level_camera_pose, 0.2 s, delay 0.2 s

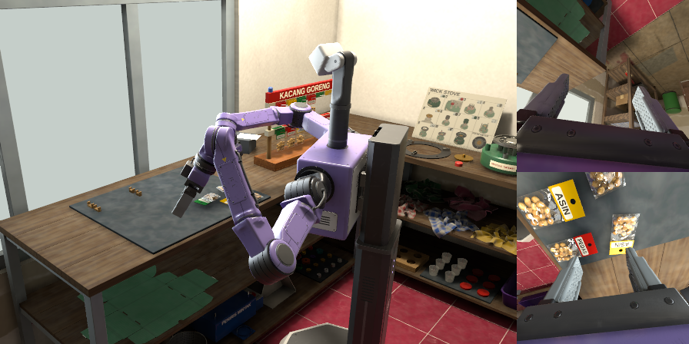R -93 736 1865, 10 97 24, -72 -10 69, 64. L -198 589 1233, -50 87 3, -6 0 -100, 94. Base. Camera 1621, 1 37 93, 100 -1 0
R477684716510597524428490569064 L451647558450587503494500400094 B500500500

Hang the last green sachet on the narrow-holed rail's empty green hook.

R456695704522591534417499556064
